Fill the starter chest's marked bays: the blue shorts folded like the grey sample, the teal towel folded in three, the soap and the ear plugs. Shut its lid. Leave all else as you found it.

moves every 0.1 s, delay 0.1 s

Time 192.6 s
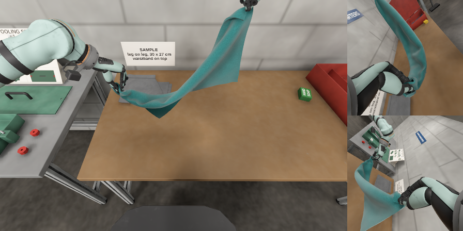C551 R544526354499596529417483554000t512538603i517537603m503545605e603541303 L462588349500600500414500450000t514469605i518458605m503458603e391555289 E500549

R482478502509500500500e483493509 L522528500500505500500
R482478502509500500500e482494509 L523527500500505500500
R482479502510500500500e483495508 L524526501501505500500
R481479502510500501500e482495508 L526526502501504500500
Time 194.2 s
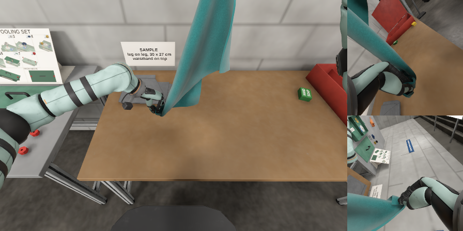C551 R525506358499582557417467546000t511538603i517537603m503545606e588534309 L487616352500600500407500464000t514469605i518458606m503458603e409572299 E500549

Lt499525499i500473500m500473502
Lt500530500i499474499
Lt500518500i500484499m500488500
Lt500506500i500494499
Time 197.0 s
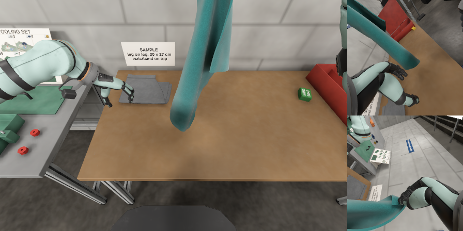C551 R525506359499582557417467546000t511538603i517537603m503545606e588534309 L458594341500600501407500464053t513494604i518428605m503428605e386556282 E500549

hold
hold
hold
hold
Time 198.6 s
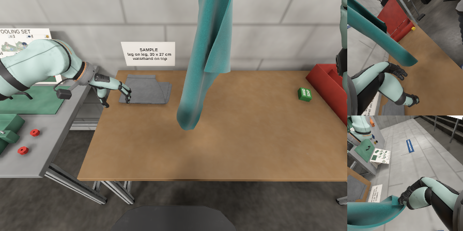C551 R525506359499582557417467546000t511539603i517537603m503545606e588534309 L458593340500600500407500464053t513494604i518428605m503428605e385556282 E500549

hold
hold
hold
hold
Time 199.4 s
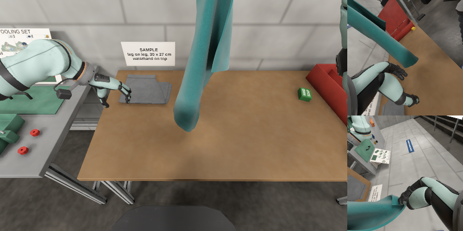C551 R525506359499582557417467546000t511539603i517537603m503545606e588534309 L458593340500600500407500464053t513494604i518428605m503428605e385556282 E500549

hold
hold
hold
hold
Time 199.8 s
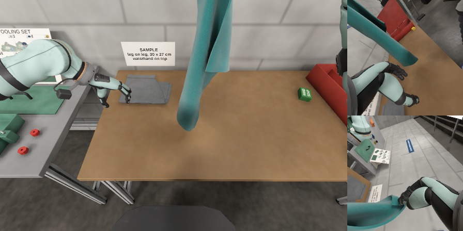C551 R525506359499582557417467546000t511539603i517537603m503545606e588534309 L458593340500600500407500464053t513494604i518428605m503428605e385556282 E500549

hold
hold
hold
hold
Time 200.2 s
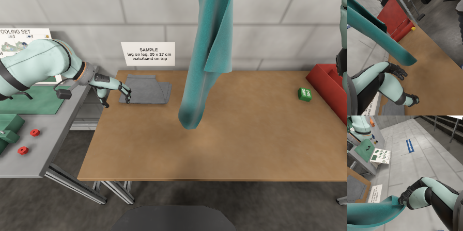C551 R525506359499582557417467546000t511539603i517537603m503545606e588534309 L458593340500600500407500464053t513494604i518428605m503428605e385556282 E500549

hold
hold
hold
hold
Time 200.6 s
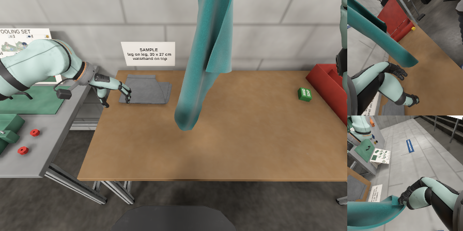C551 R525506359499582557417467546000t511539603i517537603m503545606e588534309 L458593340500600500407500464053t513494604i518428605m503428605e385556282 E500549

hold
hold
hold
hold
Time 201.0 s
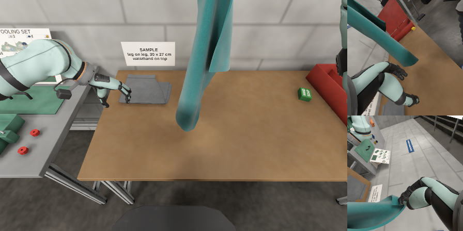C551 R525506359499582557417467546000t511539603i517537603m503545606e588534309 L458593340500600500407500464053t513494604i518428605m503428605e385556282 E500549

hold
hold
hold
hold
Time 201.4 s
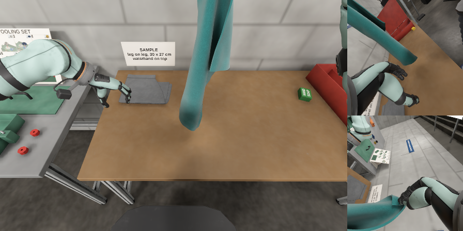C551 R525506359499582557417467546000t511539603i517537603m503545606e588534309 L458593340500600500407500464053t513494604i518428605m503428605e385556282 E500549

hold
hold
hold
hold
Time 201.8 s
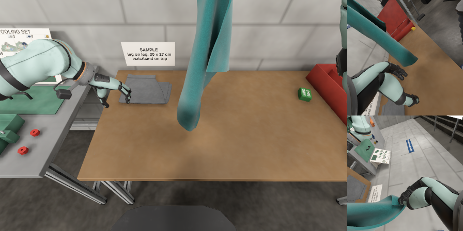C551 R525506359499582557417467546000t511539603i517537603m503545606e588534309 L458593340500600500407500464053t513494604i518428605m503428605e385556282 E500549

hold
hold
hold
hold
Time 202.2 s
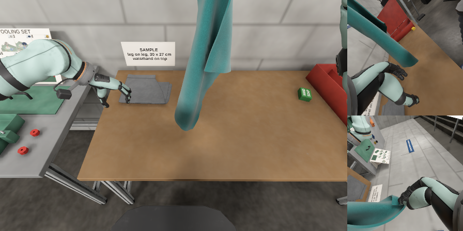C551 R525506359499582557417467546000t511539603i517537603m503545606e588534309 L458593340500600500407500464053t513494604i518428605m503428605e385556282 E500549

hold
hold
hold
hold
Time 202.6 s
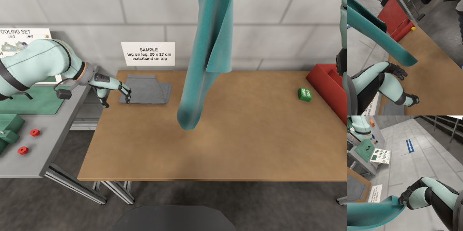C551 R525506359499582557417467546000t511539603i517537603m503545606e588534309 L458593340500600500407500464053t513494604i518428605m503428605e385556282 E500549

hold
hold
hold
hold
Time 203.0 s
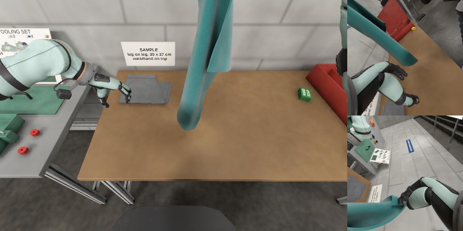C551 R525506359499582557417467546000t511539603i517537603m503545606e588534309 L458593340500600500407500464053t513494604i518428605m503428605e385556282 E500549

hold
hold
hold
hold
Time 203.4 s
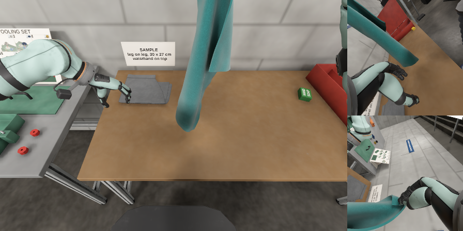C551 R525506359499582557417467546000t511539603i517537603m503545606e588534309 L458593340500600500407500464053t513494604i518428605m503428605e385556282 E500549

hold
hold
hold
hold
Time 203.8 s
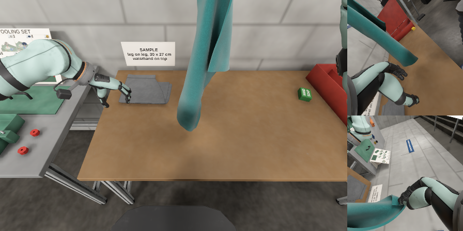C551 R525506359499582557417467546000t511539603i517537603m503545606e588534309 L458593340500600500407500464053t513494604i518428605m503428605e385556282 E500549

hold
hold
hold
hold
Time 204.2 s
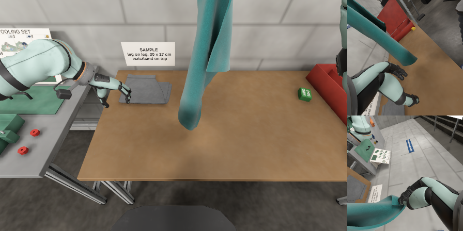C551 R525506359499582557417467546000t511539603i517537603m503545606e588534309 L458593340500600500407500464053t513494604i518428605m503428605e385556282 E500549

hold
hold
hold
hold
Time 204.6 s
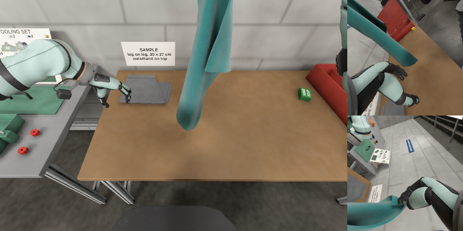C551 R525506359499582557417467546000t511539603i517537603m503545606e588534309 L458593340500600500407500464053t513494604i518428605m503428605e385556282 E500549

hold
hold
hold
hold
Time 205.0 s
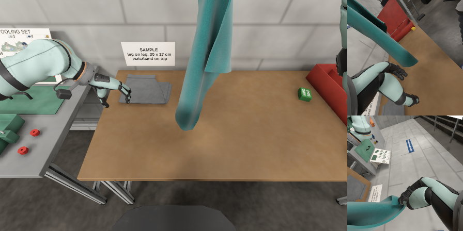C551 R525506359499582557417467546000t511539603i517537603m503545606e588534309 L458593340500600500407500464053t513494604i518428605m503428605e385556282 E500549

hold
hold
hold
hold
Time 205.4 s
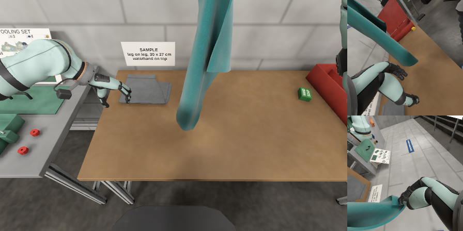C551 R525506359499582557417467546000t511539603i517537603m503545606e588534309 L458593340500600500407500464053t513494604i518428605m503428605e385556282 E500549

hold
hold
hold
hold
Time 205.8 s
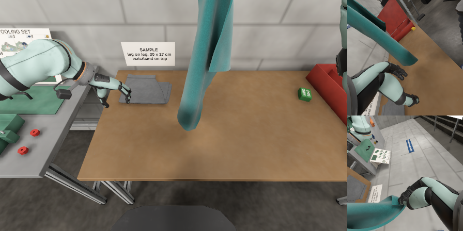C551 R525506359499582557417467546000t511539603i517537603m503545606e588534309 L458593340500600500407500464053t513494604i518428605m503428605e385556282 E500549

hold
hold
hold
hold
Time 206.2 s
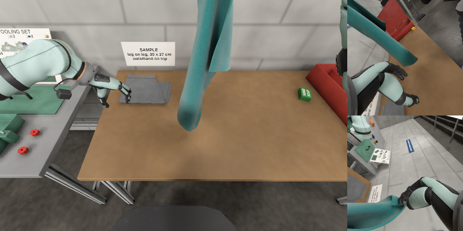C551 R525506359499582557417467546000t511539603i517537603m503545606e588534309 L458593340500600500407500464053t513494604i518428605m503428605e385556282 E500549

hold
hold
hold
hold
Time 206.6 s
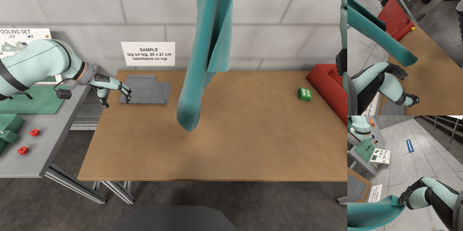C551 R525506359499582557417467546000t511539603i517537603m503545606e588534309 L458593340500600500407500464053t513494604i518428605m503428605e385556282 E500549

hold
hold
hold
hold
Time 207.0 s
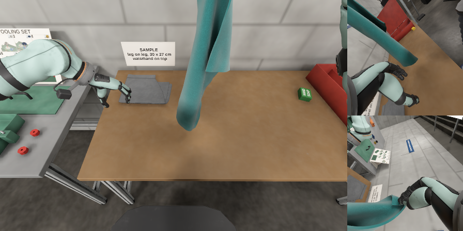C551 R525506359499582557417467546000t511539603i517537603m503545606e588534309 L458593340500600500407500464053t513494604i518428605m503428605e385556282 E500549

hold
hold
hold
hold
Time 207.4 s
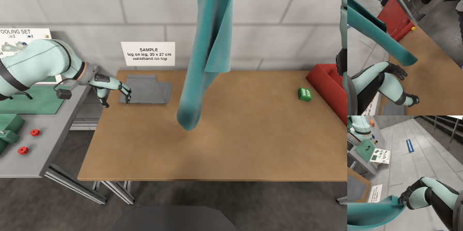C551 R525506359499582557417467546000t511539603i517537603m503545606e588534309 L458593340500600500407500464053t513494604i518428605m503428605e385556282 E500549

hold
hold
hold
hold
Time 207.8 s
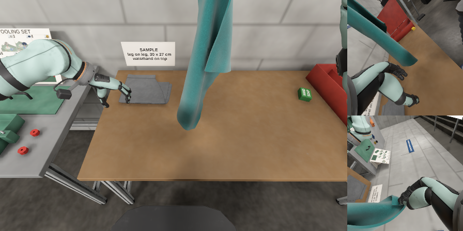C551 R525506359499582557417467546000t511539603i517537603m503545606e588534309 L458593340500600500407500464053t513494604i518428605m503428605e385556282 E500549

hold
hold
hold
hold
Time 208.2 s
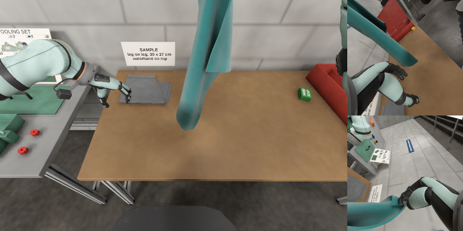C551 R525506359499582557417467546000t511539603i517537603m503545606e588534309 L458593340500600500407500464053t513494604i518428605m503428605e385556282 E500549

hold
hold
hold
hold
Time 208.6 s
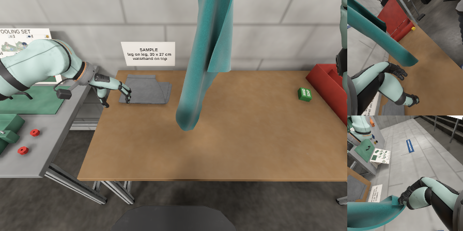C551 R525506359499582557417467546000t511539603i517537603m503545606e588534309 L458593340500600500407500464053t513494604i518428605m503428605e385556282 E500549

hold
hold
hold
hold
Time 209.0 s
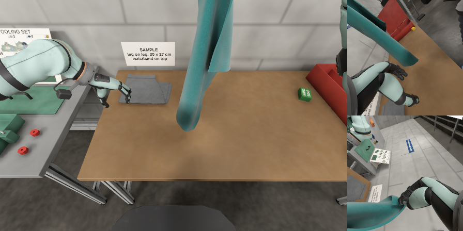C551 R525506359499582557417467546000t511539603i517537603m503545606e588534309 L458593340500600500407500464053t513494604i518428605m503428605e385556282 E500549

hold
hold
hold
hold
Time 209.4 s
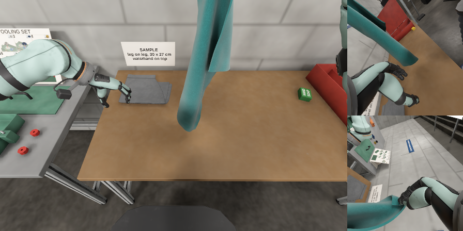C551 R525506359499582557417467546000t511539603i517537603m503545606e588534309 L458593340500600500407500464053t513494604i518428605m503428605e385556282 E500549

hold
hold
hold
hold
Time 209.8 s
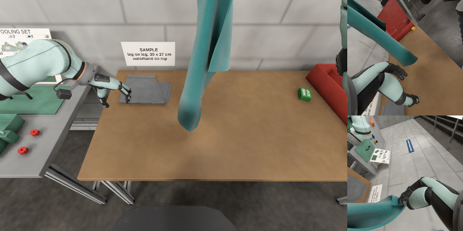C551 R525506359499582557417467546000t511539603i517537603m503545606e588534309 L458593340500600500407500464053t513494604i518428605m503428605e385556282 E500549

hold
hold
hold
hold
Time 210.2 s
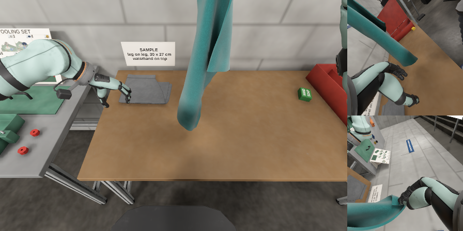C551 R525506359499582557417467546000t511539603i517537603m503545606e588534309 L458593340500600500407500464053t513494604i518428605m503428605e385556282 E500549

hold
hold
hold
hold
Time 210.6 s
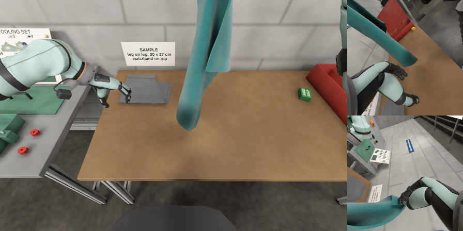C551 R525506359499582557417467546000t511539603i517537603m503545606e588534309 L458593340500600500407500464053t513494604i518428605m503428605e385556282 E500549

hold
hold
hold
hold
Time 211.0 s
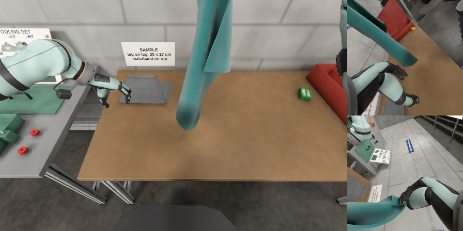C551 R525506359499582557417467546000t511539603i517537603m503545606e588534309 L458593340500600500407500464053t513494604i518428605m503428605e385556282 E500549

L502495498499498498500t500495500i500505500m500504500
L503491497498495496500t500494500i500506500m500505500
L504488495497492494500t500494500i500506500m500505500
L506486494496491492500t500495500i500504500m500505500
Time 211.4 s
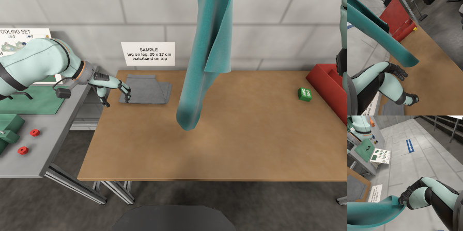C551 R525506359499582557417467546000t511539603i517537603m503545606e588534309 L458591340504600498409503459045t513489604i518432605m503432605e384555280 E500549

L508484495496489491500t500491499i500506500
L509483495496488491500t500499500i500502500
L510483495495488491500t500493499i500505499m500503499
L511483496495488490500t500502500i500499500m501500500
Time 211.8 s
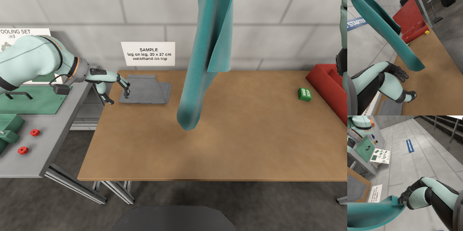C551 R525506359499582557417467546000t511539603i517537603m503545606e588534309 L462585338518598494418511444035t513484604i518437605m503436605e382553278 E500549

L513484496495488490500
L513484496495488490500m500499501e499493499
L514484496496489490500
L515485497496489490500
